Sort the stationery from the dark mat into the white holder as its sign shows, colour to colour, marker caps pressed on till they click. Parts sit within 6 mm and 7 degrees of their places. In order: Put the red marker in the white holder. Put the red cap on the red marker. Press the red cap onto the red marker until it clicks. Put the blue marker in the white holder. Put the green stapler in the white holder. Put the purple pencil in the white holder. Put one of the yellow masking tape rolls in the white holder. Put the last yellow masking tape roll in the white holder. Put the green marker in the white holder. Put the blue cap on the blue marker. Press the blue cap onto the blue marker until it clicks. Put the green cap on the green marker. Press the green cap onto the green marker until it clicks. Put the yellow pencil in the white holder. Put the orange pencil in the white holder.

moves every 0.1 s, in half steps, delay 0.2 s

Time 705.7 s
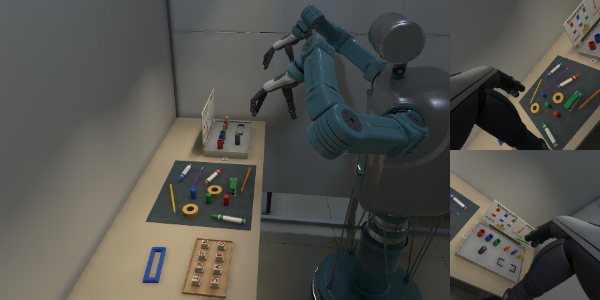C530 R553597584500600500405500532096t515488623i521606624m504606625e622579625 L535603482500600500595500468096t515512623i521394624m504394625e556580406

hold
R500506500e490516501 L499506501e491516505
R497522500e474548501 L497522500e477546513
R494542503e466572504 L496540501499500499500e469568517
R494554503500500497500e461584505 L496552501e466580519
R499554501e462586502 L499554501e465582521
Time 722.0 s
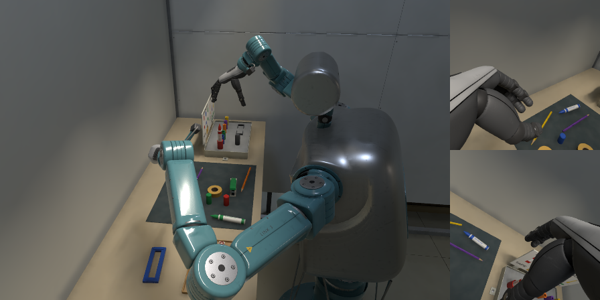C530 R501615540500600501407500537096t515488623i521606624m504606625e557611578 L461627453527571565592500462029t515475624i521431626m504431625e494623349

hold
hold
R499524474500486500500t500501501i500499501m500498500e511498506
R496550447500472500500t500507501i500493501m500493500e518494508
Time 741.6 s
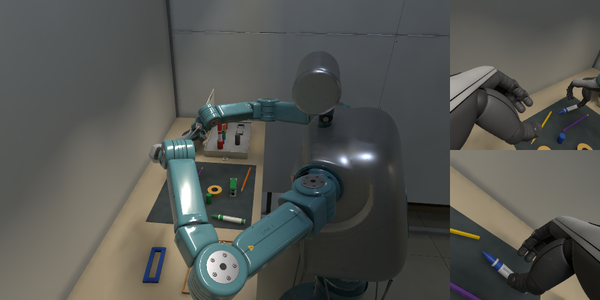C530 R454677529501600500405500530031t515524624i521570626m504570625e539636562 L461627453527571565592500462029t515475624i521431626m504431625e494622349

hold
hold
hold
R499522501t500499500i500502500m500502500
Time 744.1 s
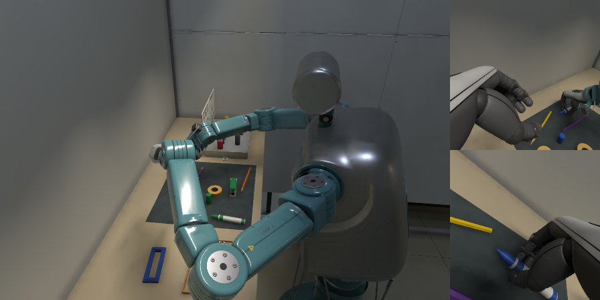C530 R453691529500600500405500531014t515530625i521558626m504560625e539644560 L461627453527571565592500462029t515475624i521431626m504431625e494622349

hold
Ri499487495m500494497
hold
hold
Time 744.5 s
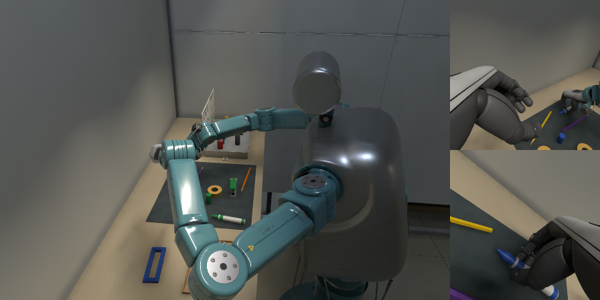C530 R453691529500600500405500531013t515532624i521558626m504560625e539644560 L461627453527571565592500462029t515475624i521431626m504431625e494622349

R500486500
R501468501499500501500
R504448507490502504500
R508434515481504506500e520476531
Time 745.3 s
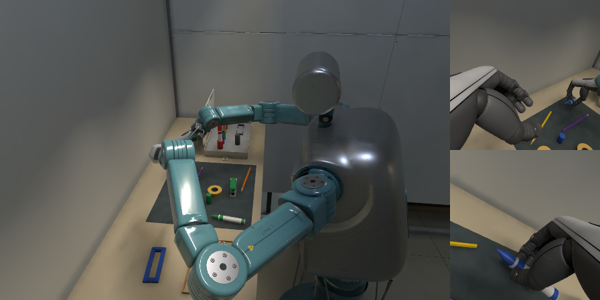C530 R455671533493598481407500536013t515531624i521558626m504559625e545638569 L461627453527571565592500462029t515475624i521431626m504431625e494622349

R529410544465508515500
R530412545465508515500
R533414548465508515500
R536418551467508514500e559486533
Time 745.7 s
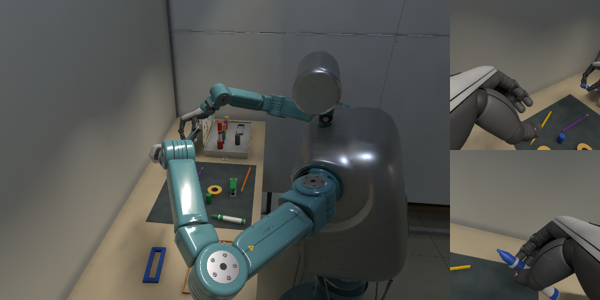C530 R461651541481589458409500541013t515531624i521558626m504559625e556635577 L461627453527571565592500462029t515475624i521431626m504431625e494622349

R538424557467508517500e562486530
R541428560467508517500
R546436566467506517500
R549446572467506517500
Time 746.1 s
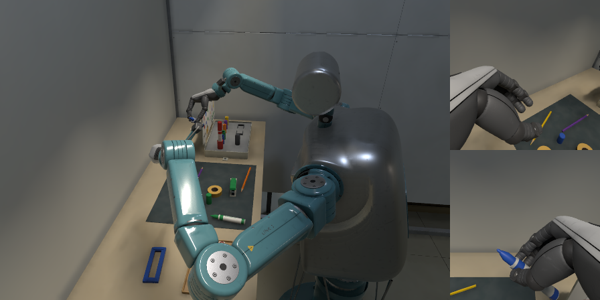C530 R468634552468573439411500546013t515531624i521558626m504559625e569633584 L461627453527571565592500462029t515475624i521431626m504431625e494622349

R552462579468508518500
R556478584468508518500
R559504584468508518500
R557528581466508519500
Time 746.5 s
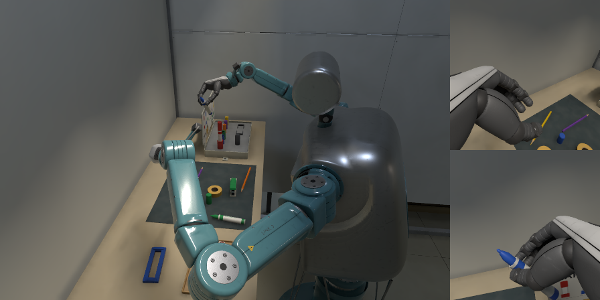C530 R480624570456549425414501551012t515531624i521558626m504559625e585634587 L461627453527571565592500462029t515475624i521431626m504431625e494622349

R550552573466508519500
R545570565468508521500
R538584554469508520500e546546483
R529594544469508520500e524574473
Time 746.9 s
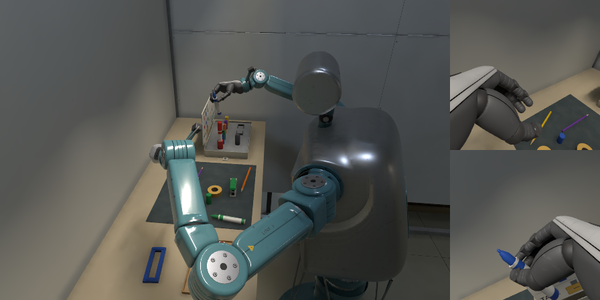C530 R489633584447526420417501556012t515531624i521558626m504559625e601639586 L461627453527571565592500462029t515475624i521431626m504431625e494622349

R517594528472508520500e503598462
R509588513475506517500e491602454
R504554504485504511500
R501522499t502518494m501495498
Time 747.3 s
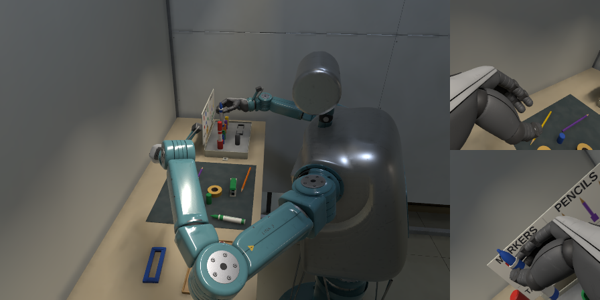C530 R493652591440500420420502560012t515531624i521558626m504559625e604657579 L461627453527571565592500462029t515475624i521431626m504431625e494622349

hold
hold
hold
R497508500497498503500
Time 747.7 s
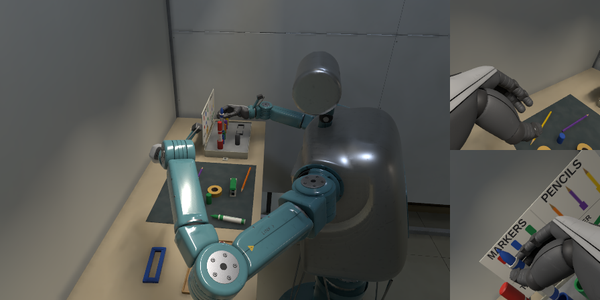C530 R493653591439499421421502561012t515531624i521558626m504559625e603660577 L461627453527571565592500462029t515475624i521431626m504431625e494622349

R496516498496498504500
R496518498
R497514500
R500508500
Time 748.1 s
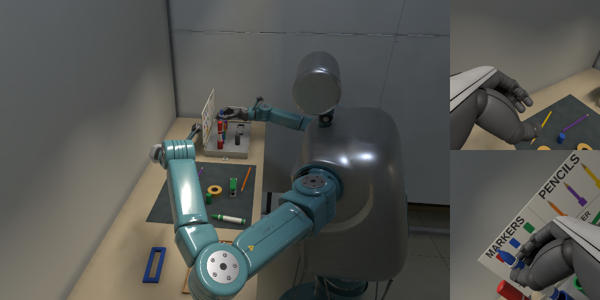C530 R493656591440496420420502560012t515531624i521558626m505559625e602663576 L461627453527571565592500462029t515475624i521431626m504431625e494622349

hold
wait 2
R500502500
R500504500
hold
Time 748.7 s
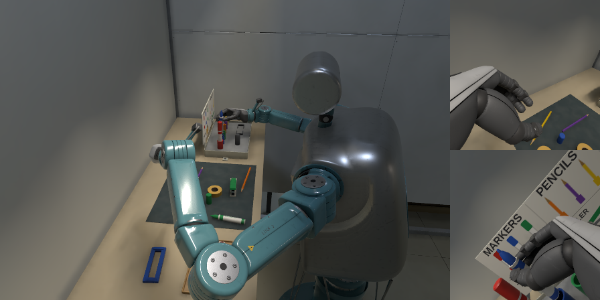C530 R493657591440496420420502560012t515531624i521558626m505559625e601663575 L461627453527571565592500462029t515475624i521431626m504431625e494622349

R500504500
R500504500
R500506500
R500512500
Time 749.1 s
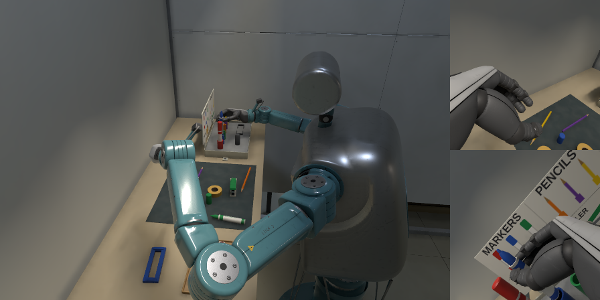C530 R493658591440496420420502560012t515531624i521558626m505559625e601664575 L461627453527571565592500462029t515475624i521431626m504431625e494622349

R500520500
R500530500
R500538500
R500538500
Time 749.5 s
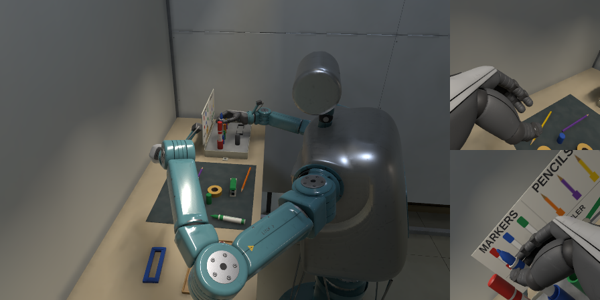C530 R493661591440496420420502560012t515531624i521558626m505559625e600666574 L461627453527571565592500462029t515475624i521431626m504431625e494622349

R500530500
R500518500
Rm500496499
hold
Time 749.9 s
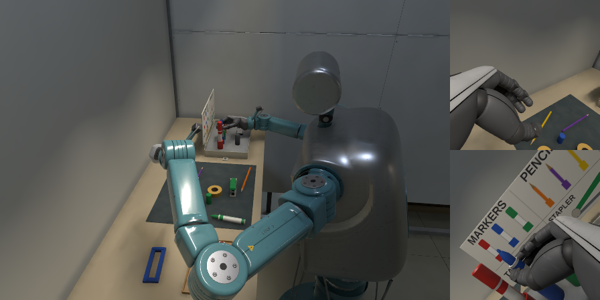C530 R493668591440496420420502560012t515531624i521558626m505559625e599669572 L461627453527571565592500462029t515475624i521431626m504431625e494622349

hold
Rt501509498i500493498m500498499
R501500501t500499500i500499500m500500499
Ri500501500m500501500
R503500503t500499500i500501500m500502500
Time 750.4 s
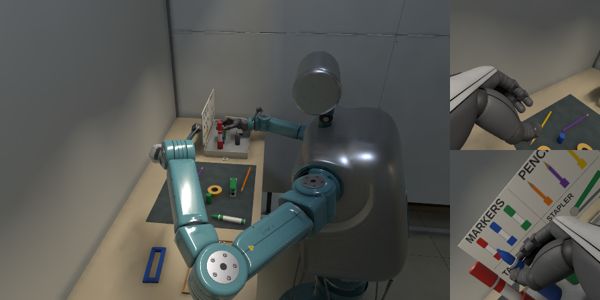C530 R493668591440496420420502560015t515530625i521559626m504560625e599669572 L461627453527571565592500462029t515475624i521431626m504431625e494622349

R507500510t500499500i500502500m500502500
R511496515t500498500i500503500m500503500
R513482521t500493500i500509499m500507500
R512464519t500495500
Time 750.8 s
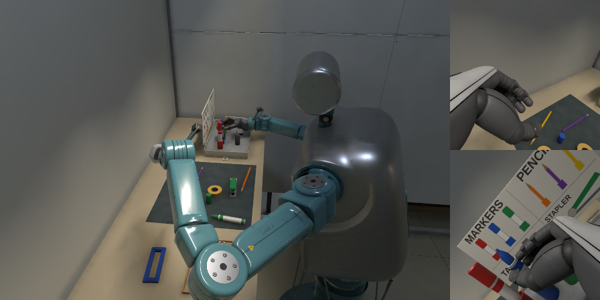C530 R494668593440496420420502560018t515529625i521561626m504563625e599668572 L461627453527571565592500462029t515475624i521431626m504431625e494622349

R496436501t500498500
R476416476i500502500e513464523
R467406460e510460526
R464408454e506456527
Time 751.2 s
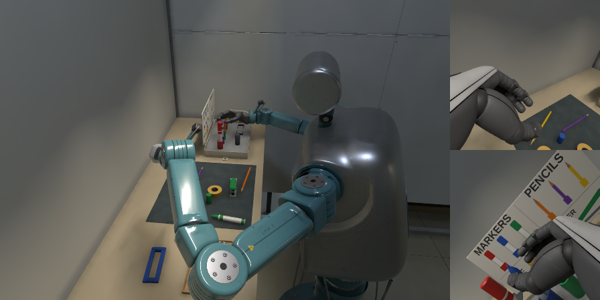C530 R493656593440496420420502560030t515524625i521569625m504569625e601663576 L461627453527571565592500462029t515475624i521431626m504431625e494622349

R467414452509502495500e507440532
R470420452518504487500
R476426452524506481500
R477434453527508479500
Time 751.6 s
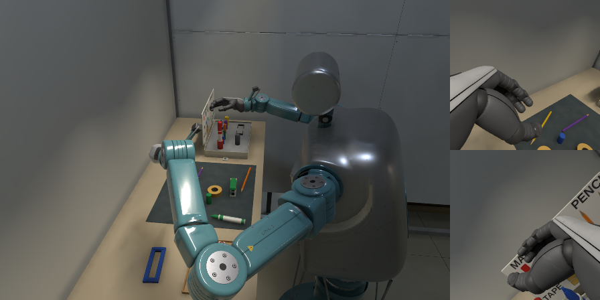C530 R486638582439504421421501561029t515525625i521569625m504569625e602650583 L461627453527571565592500462029t515475624i521431626m504431625e494623349

R480440454528508477500
R481440452528508475500
R481442449528508475500
R480442448528510475500
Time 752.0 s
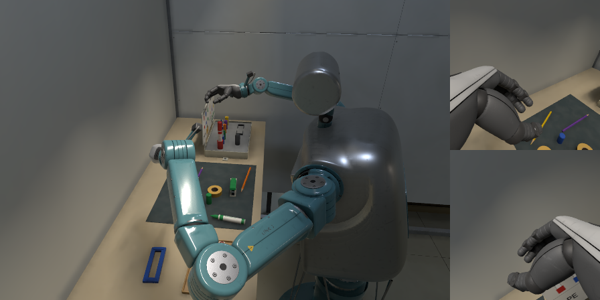C530 R482625572438530427424501565029t515525625i521569625m504569625e600632588 L461627453527571565592500462029t515475624i521431626m504431625e494623349

R482444447528510475500
R483446442525508474500
R485450438525508474500
R485454435527508473500
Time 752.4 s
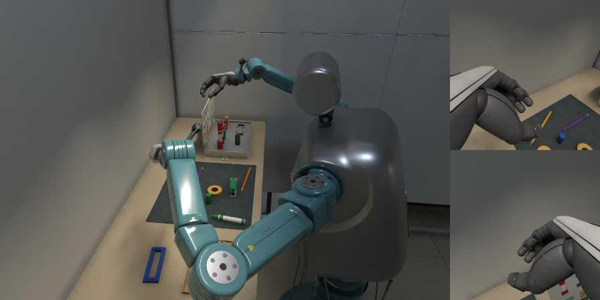C530 R478615561442554440429501570029t515525625i521569625m504569625e585628588 L461627453527571565592500462029t515475624i521431626m504431625e494623349

R488456433526508472500
R491460430526508472500
R494466427526508472500
R495470426524508470500
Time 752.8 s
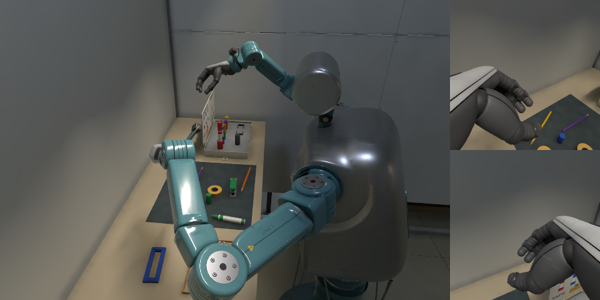C530 R476606548451575455433501574029t515525625i521569625m504569625e564616582 L461627453527571565592500462029t515475624i521431626m504431625e494623349

R498476423524508470500e430418440
R503482422524508470500e449408438
R508486423524508470500e461406430
R510492424524508470500e468412426
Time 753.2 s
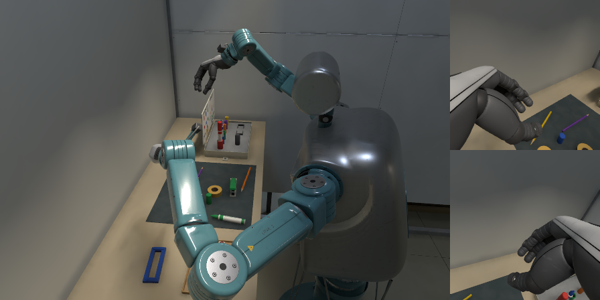C530 R477601532467590473438501578029t515525625i521569625m504569625e549599570 L461627453527571565592500462029t515475624i521431626m504431625e494622349

R512502424521508470500e470420419
R514508426521508470500e476430417
R519514429521506470500e480438415
R519518437518506473500e486450421
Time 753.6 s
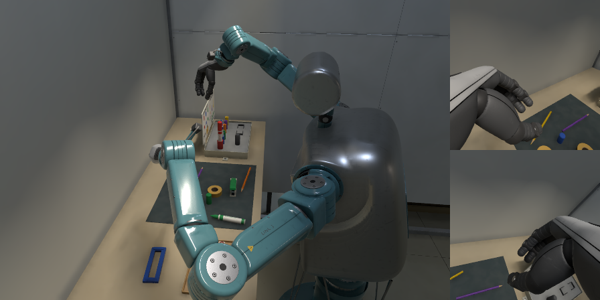C530 R480602517487599491443500582029t515525625i521569625m504569625e543582553 L461627453527571565592500462029t515475624i521431626m504431625e494622349

R512512462511506482500e491472449
R505504488e497492481
hold
R500500500
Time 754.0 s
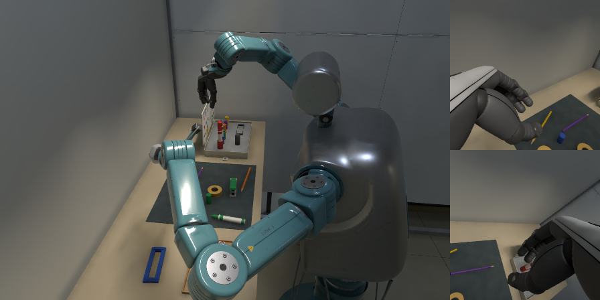C530 R484604509500600501446500584029t515525625i521569625m504569625e541575542 L461627453527571565592500462029t515475624i521431626m504431625e494623349

hold
hold
B500499500
B499494495
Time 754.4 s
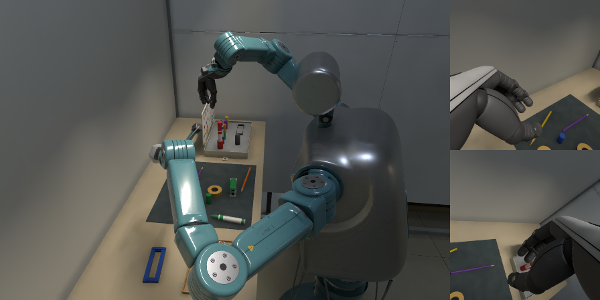C530 R484604509500600500446500584029t515525625i521569625m504569625e541575542 L461627453527571565592500462029t515475624i521431626m504431625e494623349

B496485486
B493474477
B491464468
B489456460
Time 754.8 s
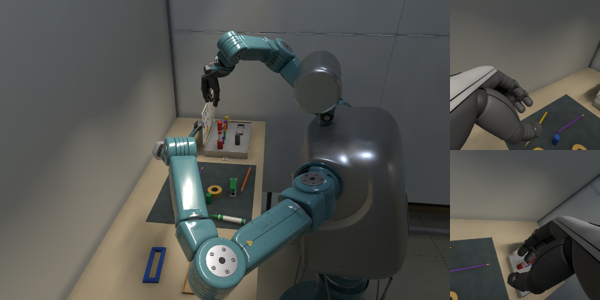C530 R490604518500600500449500586029t515525625i521569625m504569625e549575549 L465627463530571564591500458029t515475624i521431626m504431625e494623358

B487449453
B485443448
B483440445
B482438443
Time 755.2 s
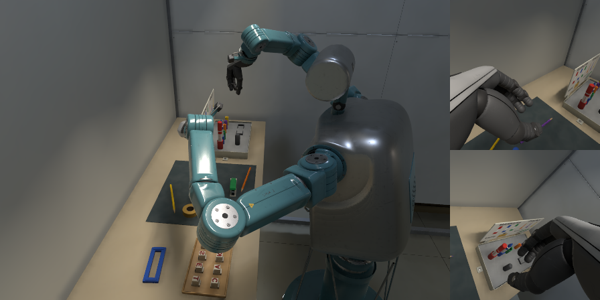C530 R515604551500600500462500592029t515525625i521569625m504569625e578575573 L483627500538571560584500446029t515475624i521431626m504431625e497623392

B482437442
B483439443
B484442447
B486447452
